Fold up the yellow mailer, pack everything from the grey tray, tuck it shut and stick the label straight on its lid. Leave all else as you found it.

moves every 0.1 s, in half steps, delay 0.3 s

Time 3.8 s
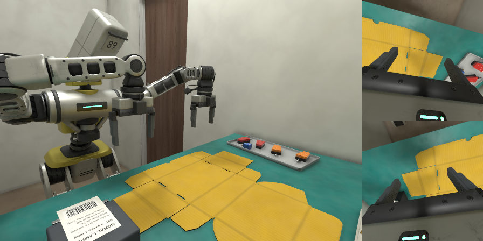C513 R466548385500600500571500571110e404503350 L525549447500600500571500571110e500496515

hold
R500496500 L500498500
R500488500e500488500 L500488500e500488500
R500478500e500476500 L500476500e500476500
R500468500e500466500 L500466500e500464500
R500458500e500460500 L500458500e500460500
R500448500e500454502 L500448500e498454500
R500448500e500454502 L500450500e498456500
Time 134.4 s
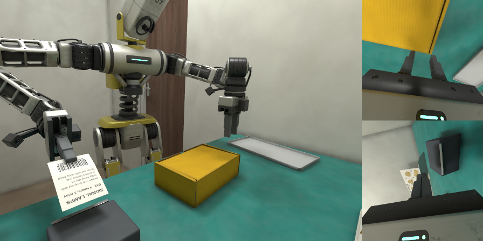C513 R446544337566531432478595522000e351487386 L543545399500600500567500574036e550499471

R588500580500488506500e567510454
R590500582506488500500
R592500580510488490500
R592500582514488482500
R590500582511490480500e589534472
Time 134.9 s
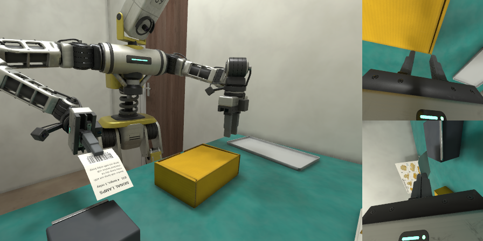C513 R459544348568534435473594521000e359488379 L543545399500600500567500574036e550499471

R590498580508494484500
R588500578500500492500
R586502578492504500500
R584502578490506506500e640542508
R584502578490508510500 L496500496
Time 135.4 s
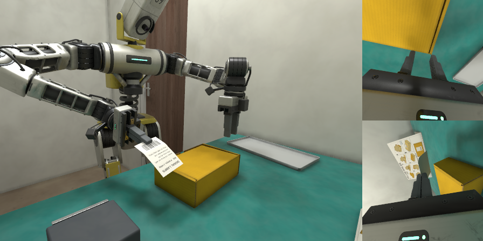C513 R483544369578529444484595527000e383496371 L543545399500600500567500574036e550499471

R586500578492508512500 L479504477
R580506574496506512500e617530545 L461506455
R549524545e571522534 L451510445
R516542518500500502500 L449514447
R494552506 L451524453
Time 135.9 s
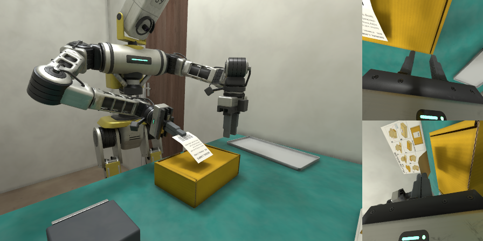C513 R507544390573529438480596521000e418508374 L541546397500600500567500574036e548499469

R488550508 L455536461
R486546510 L467554481
R488540510 L480564497
R494524506 L492558502
R498508502 L498542502
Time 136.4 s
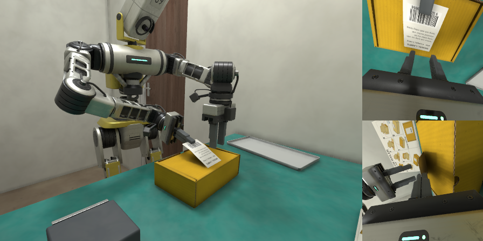C513 R512554397571531437477595521000e427515380 L528551385500600500567500574036e537501456

L500522500
R500500500500500500510
R500500500500500500509
R498500502
R488500510
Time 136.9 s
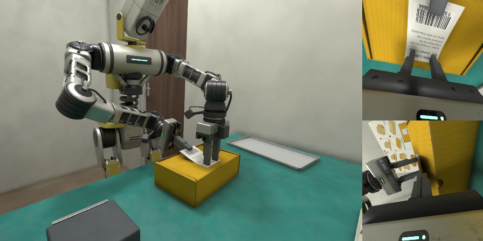C513 R510560398571531437477595521000e426518382 L526563384500600500567500574035e534506456

R476498519e498500500
R469494527
R465486525500500500514 L500502502
R456476495 L494490506
R451462459500500500514 L484476514
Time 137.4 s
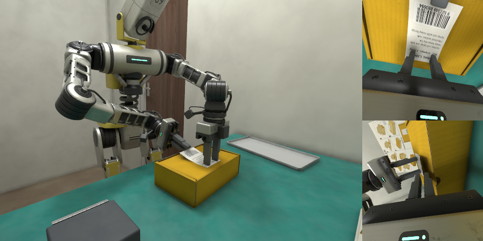C513 R508560400571531437477595521008e426519382 L526563384500600500567500574035e534506456

R448454441e437450454 L465476531e523496519
R450452441500500500514e433444458 L451490543
R450454441e427446466 L465514533
R453456445e423450474 L486530512
R471472465e452468487 L498524502
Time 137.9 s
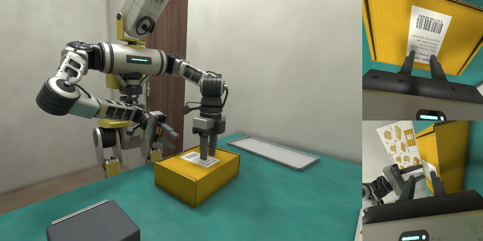C513 R496552396571531437477595521036e416513376 L522560388500600500567500574036e537506458

L500506500
R500500498 L496488504
L486474512
L467476529
L455490541
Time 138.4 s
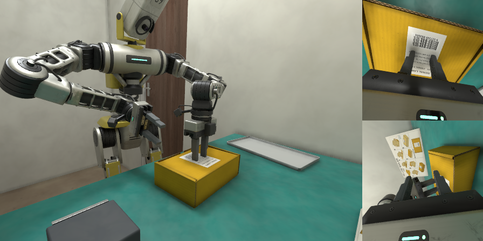C513 R487543386571531437477595521050e401503370 L517564392500600500567500574036e538509461

L467514529
L488530510
L498526500
L498506500
L500476500
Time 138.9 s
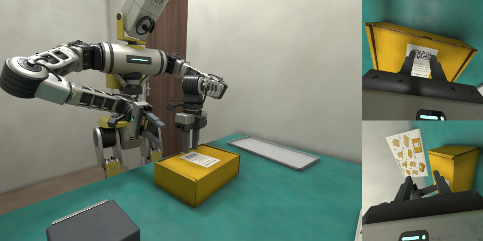C513 R486543386571531437477595521050e401503370 L510561399500600500567500574036e540510464

L500452500
L502426502
L508410508500500500510
L525418529e532458517
L541438553e551450543
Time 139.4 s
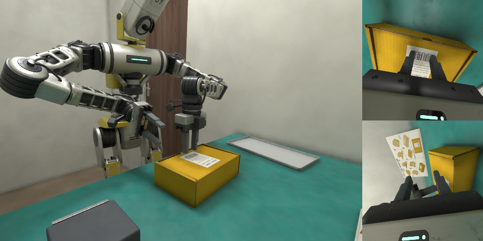C513 R486543386571531437477595521050e401503370 L509559399500600500567500574036e540510464

L556460571e556464565
L562478578502498500515e550484579
R500500500 L564490580e544494589
L564494580
L564494580
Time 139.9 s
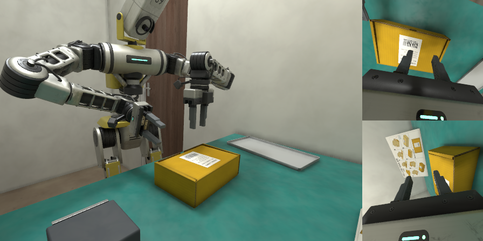C513 R486543386571531437477595521050e401503370 L518540409500600499567500574046e550499472

L560494574
L537496547
hold
L500502500
hold
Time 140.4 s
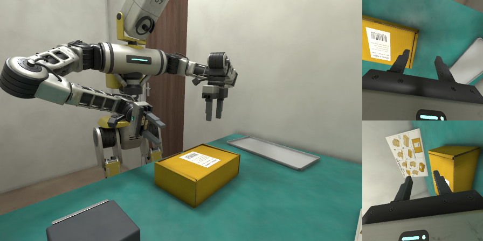C513 R487543386571531437477595521050e401503370 L535538430500600500566500575061e560497496

hold
hold
hold
R498500502
hold
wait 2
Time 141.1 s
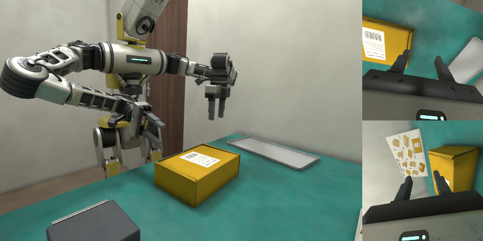C513 R486543386571531437477595521050e401503370 L536538432500600500566500575061e560497498

hold
hold
hold
hold
hold
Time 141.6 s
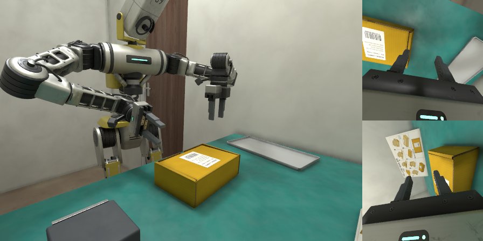C513 R486543386571531437477595521050e401503370 L536538432500600500566500575061e560497498

hold
hold
hold
hold
